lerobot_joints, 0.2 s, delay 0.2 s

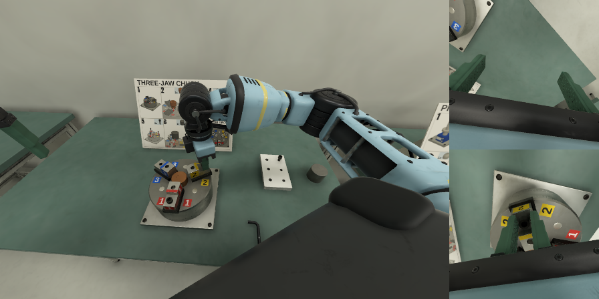R joints 111 30 -81 103 -93 97 167, 488 -108 134, 0 1 -100, -100 7 0, 20. L joints 137 44 -87 93 106 -106 51, 514 252 303, -1 0 -100, 0 100 0, 110. Torso joints 401. Base. Head -26 46. Camera 188 -35 507, 63 -30 -72, -44 -90 0
{"right_j1.pos": 111.2, "right_j2.pos": 29.7, "right_j3.pos": -80.9, "right_j4.pos": 102.8, "right_j5.pos": -93.5, "right_j6.pos": 96.6, "right_j7.pos": 166.7, "right_grip.pos": 18, "left_j1.pos": 136.7, "left_j2.pos": 44.2, "left_j3.pos": -87.0, "left_j4.pos": 92.8, "left_j5.pos": 105.7, "left_j6.pos": -105.9, "left_j7.pos": 51.2, "left_grip.pos": 100, "t1.pos": 401.1, "forward.pos": 0.0, "left.pos": 0.0, "turn_left.pos": 0.0, "pan.pos": -25.9, "tilt.pos": 45.9}

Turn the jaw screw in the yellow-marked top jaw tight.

{"right_j1.pos": 113.7, "right_j2.pos": 29.6, "right_j3.pos": -81.7, "right_j4.pos": 102.9, "right_j5.pos": -91.8, "right_j6.pos": 96.7, "right_j7.pos": 141.0, "right_grip.pos": 18, "left_j1.pos": 137.1, "left_j2.pos": 44.2, "left_j3.pos": -86.9, "left_j4.pos": 92.8, "left_j5.pos": 105.8, "left_j6.pos": -106.1, "left_j7.pos": 51.2, "left_grip.pos": 100, "t1.pos": 399.0, "forward.pos": 0.0, "left.pos": 0.1, "turn_left.pos": 0.0, "pan.pos": -25.8, "tilt.pos": 45.8}
